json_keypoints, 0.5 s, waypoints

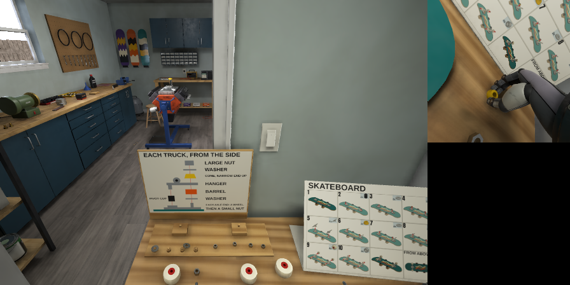R 435 -604 15, 0 0 -100, 100 1 0, 15, tips 12 24 104, 20 51 106, 6 52 105, -8 34 53. Base. Head 0 25. Camera 142 -3 674, 90 0 -43, 0 -100 0
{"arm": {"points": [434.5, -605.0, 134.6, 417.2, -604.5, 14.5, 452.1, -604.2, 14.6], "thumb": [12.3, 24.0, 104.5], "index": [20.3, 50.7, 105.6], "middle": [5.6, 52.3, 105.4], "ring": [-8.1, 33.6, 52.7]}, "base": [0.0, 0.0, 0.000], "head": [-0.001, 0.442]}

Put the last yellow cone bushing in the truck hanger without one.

{"arm": {"points": [434.3, -605.3, 215.2, 424.4, -604.9, 95.2, 444.7, -604.7, 95.2], "thumb": [13.5, 36.5, 100.9], "index": [19.1, 43.0, 103.7], "middle": [4.7, 46.3, 102.5], "ring": [-8.1, 33.6, 49.5]}, "base": [0.0, 0.2, 0.000]}
